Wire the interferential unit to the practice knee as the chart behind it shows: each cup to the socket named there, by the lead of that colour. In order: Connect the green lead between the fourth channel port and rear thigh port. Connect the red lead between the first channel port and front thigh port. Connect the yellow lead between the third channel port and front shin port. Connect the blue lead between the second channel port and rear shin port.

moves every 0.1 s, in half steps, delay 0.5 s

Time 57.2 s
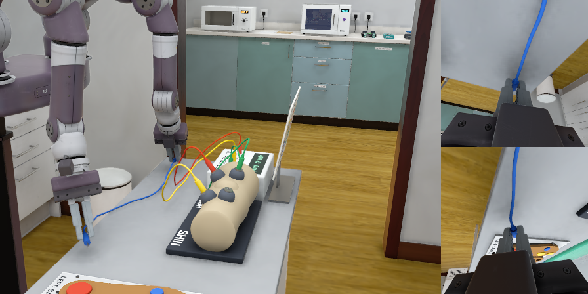C518 R435624479524590463593489534011e419505501 L467629615507590542400505508011e453509592

R549446514527526492500 L510466495479474490500
R555448515525524494500 L515466491477474488500
R561452517525524494500 L519466490477476488500
R569456518527524494500 L523466488477478488500
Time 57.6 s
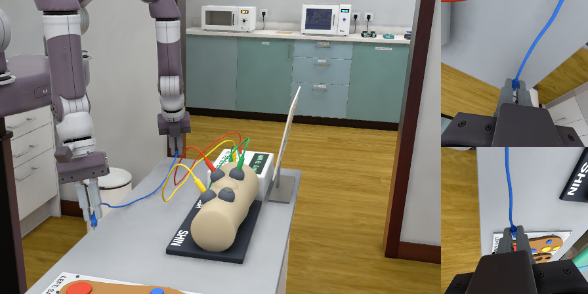C518 R440613480522595477597481513011e414493499 L468624615505596528401509486011e453501600

R573458518527524494500 L525466486477478486500
R575462520525524492500 L530464482477478486500
R575466520525524492500 L534464479477480484500
R577470520527526494500 L538468477475482484500
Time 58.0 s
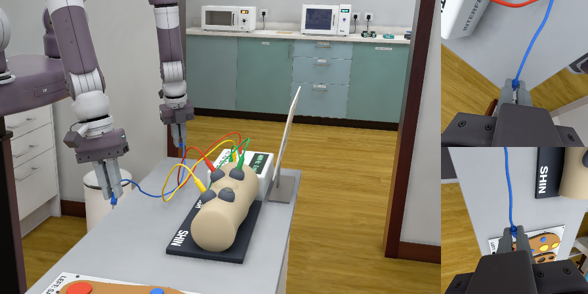C518 R451602483523597491597476490011e412483499 L471616613509599513407513465011e450493606

R579472521527526494500 L544470476475482482500
R576478522525524492500 L548474472475482482500
R573482520525524492500 L549474470475484482500
R569486518525526492500 L551478470476484480500
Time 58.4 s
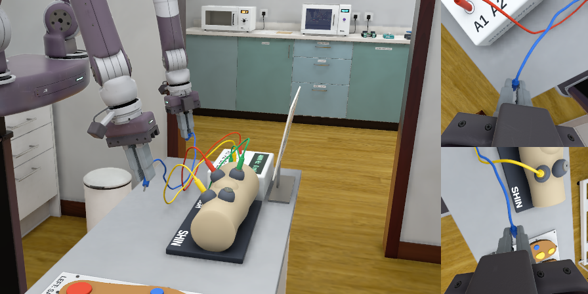C518 R467593487527596505591476468011e419478497 L478609609518598498416514448011e447486611

R565490517527526492500 L553482470474484480500
R559494517527524492500 L553488470474484480500
R557496515525526492500 L551492470476484480500
R551500514525526492500 L549496470478484480500
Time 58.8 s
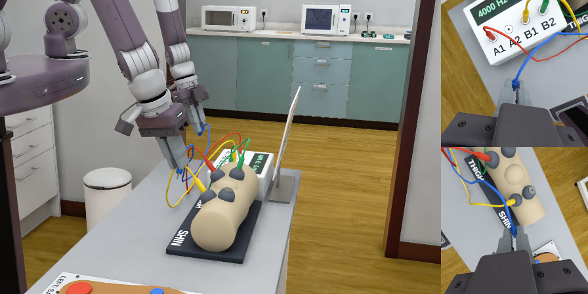C518 R483588492533593518582481447011e425479496 L488603603532593483426513434011e444484613

R545504514525526492500e512520497 L544502472478482478500e501544492
R537508511525524494500e514516497 L540508475478482478500e501552492
R531514509525524494500 L534514479478482478500
R521520508525524494500 L523522486480480478500
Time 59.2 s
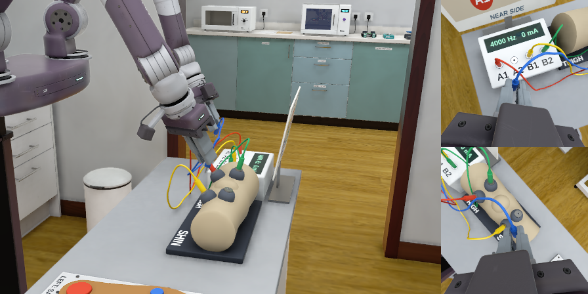C518 R498586496542586528570489429011e430484495 L500600596547583471437509423011e444487613

R512524505523524494500 L513526491484480479500
R502518502519520494500 L504522496489486483500
R496512502512512497500 L498516500493490489500
R496506500504506498500
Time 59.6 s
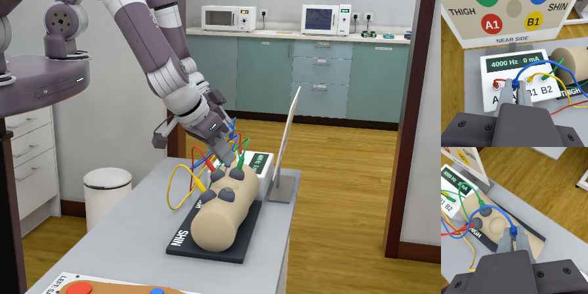C518 R507587498552578535555501416011e434490494 L510601590563569465448504414011e445496611

hold
R498498500500500500500 L498500500
hold
hold
